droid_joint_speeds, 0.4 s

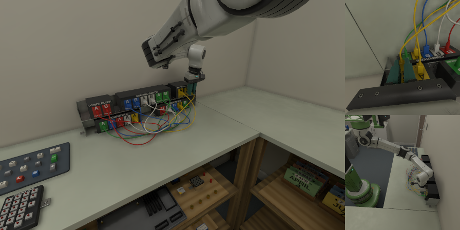R joints -5 70 81 64 -58 -82 -58, 883 -296 123, 21 0 -98, 0 100 0, 14. Torso joints 549. Base. Camera 167 245 419, 78 -44 -45, -51 -86 -3

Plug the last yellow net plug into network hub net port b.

[0.02, 0.01, -0.02, -0.08, -0.01, 0.02, 0.06, 1.00, 0.000, 0.000, 0.000, 0.000]
